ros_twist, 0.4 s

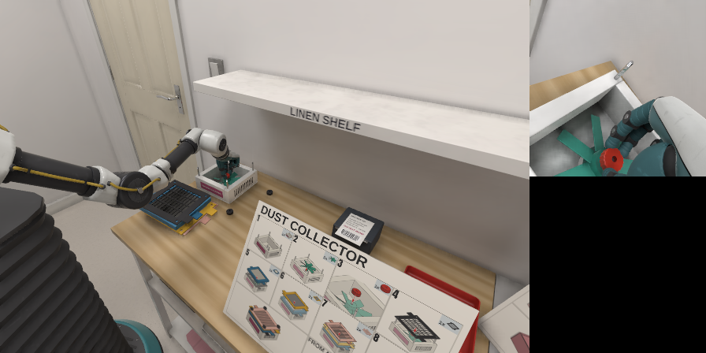R 622 -403 61, -1 0 -100, 100 -2 -1, 17, tips 14 32 123, 24 64 125, 6 64 124, -10 40 63, -21 39 57. Base. Camera -220 -768 647, 81 20 -55, 23 -97 -1

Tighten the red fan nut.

twist: {linear: {x: 0.001, y: 0.004, z: -0.001}, angular: {x: -0.01, y: 0.00, z: -1.72}}
gripper: {position: 0.002}
thumb: {thumb_x: 0.003, thumb_y: 0.005, thumb_z: -0.001}
index: {index_x: 0.001, index_y: -0.005, index_z: 0.000}
middle: {middle_x: 0.001, middle_y: -0.005, middle_z: 0.000}
ring: {ring_x: 0.000, ring_y: 0.000, ring_z: -0.007}
little: {little_x: -0.001, little_y: 0.001, little_z: -0.006}
cmd_vel: {linear: {x: 0.000, y: 0.000}, angular: {z: 0.000}}
